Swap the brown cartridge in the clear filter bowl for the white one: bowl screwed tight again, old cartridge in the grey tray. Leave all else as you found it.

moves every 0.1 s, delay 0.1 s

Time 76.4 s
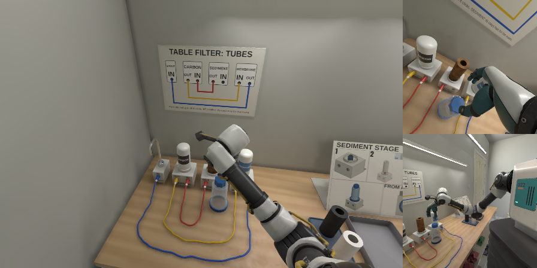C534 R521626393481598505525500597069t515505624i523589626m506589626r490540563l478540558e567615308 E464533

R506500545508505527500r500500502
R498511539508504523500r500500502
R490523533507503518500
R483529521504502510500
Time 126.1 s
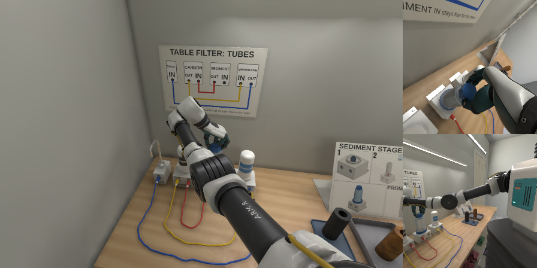C534 R516625413500600500599500515037t514521624i524573625m506572625r490543556l478541551e507586330 E464533

R499497498499488500500t500497500i500504500m500504500
R499498498499479500500t500493500i500506500m500506500r500499501l500500501
R500498498499469500500t500492500i500508500m501508500r500498504l500500503
R501499497500459500500t500495500i500503500m501505500r500499503l500499503
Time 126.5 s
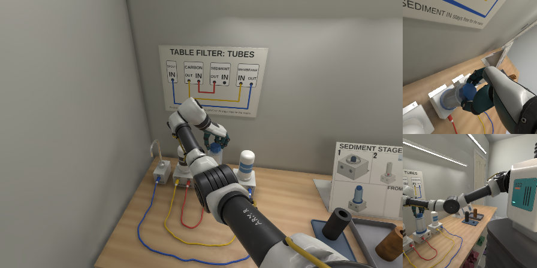C534 R515625413500600500593500536047t515516624i524578625m506578625r490543556l478541551e509593328 E464533

R501498497500452500500m500501500r500498506l501498506
R500499497500447500500t500501500m500499500r500499504l500499503
R500498498500446500500r500500504l500500503
R500498499500445501500r499500503l500500502
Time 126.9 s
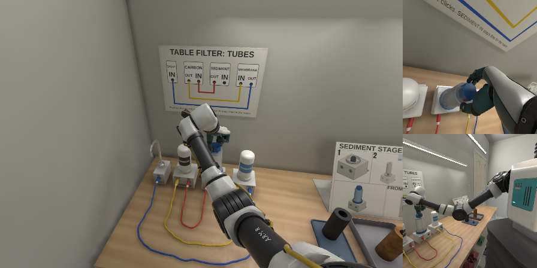C534 R516625413501600500543500590052t515513624i524580626m506580625r490541563l478540557e526611321 E464533

R500497499500445501500
R500497499500444501500r500500502
R499497499500445501500r500500502l501500501
R499498499500446501500
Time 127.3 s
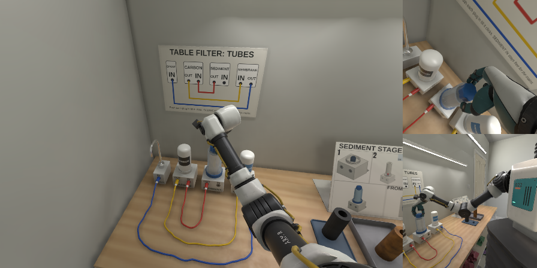C534 R515625413501600500469501595052t515513624i524580626m506580625r490541565l478540559e544610321 E464533

R499498499500447501500r500499501
R500497499500449501500l500499501
R500496499499452501500
R500497499499456501500
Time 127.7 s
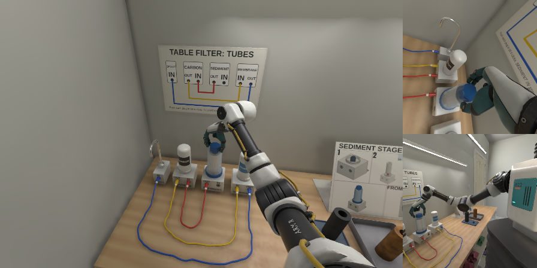C534 R515625413501600500419501559052t515513624i524580626m506580625r490540566l479539560e548603325 E464533

R499498498500462501500
R499498497500472501500
R500497497500485500500
hold
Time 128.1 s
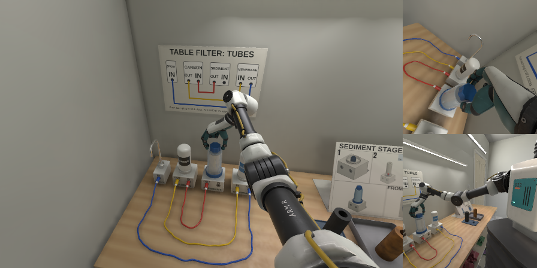C534 R515625413500600500401500516052t515513624i524580626m506580625r490540566l478539560e540589333 E464533

hold
hold
hold
hold
Rt500511500i500489500m500489500
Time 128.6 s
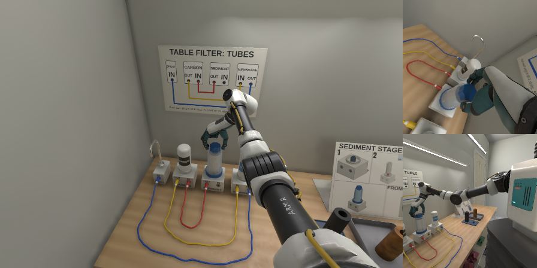C534 R515625413500600500401500514052t515513624i524580626m506580625r490540566l478539560e539587334 E464533

Rt500512500i500488500m500488500
Rt500501500i500499500m500498500
R499497497500502501500t501512498i499496499m500496498r500500498l500500499
R500498498500513500500t503530491i498488496m500488495r500500497l501500497
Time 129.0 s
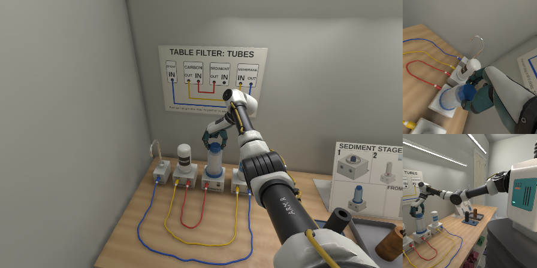C534 R515625413500600500401500515041t514518625i524574626m506574626r490540566l478539560e539587334 E464533

R500498498501525500500t505544483i498479494m499480492
R499498497501536500500r500500497l501501497
R499498497500542500500t506543482i497477493m499479492r500500497l501501497
R498498498500548500500i497477493
